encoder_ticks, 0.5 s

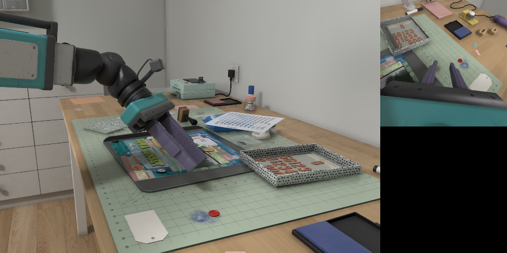R joints -68 80 23 -48 -68 -97, 449 496 73, 74 0 -67, -1 -100 0, 40. Torso joints 574. Camera 698 -136 336, -37 89 -27, 93 38 0
1274,2963,23,1500,1279,941,40,574

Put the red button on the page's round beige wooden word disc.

1372,2926,22,1477,1315,962,40,574
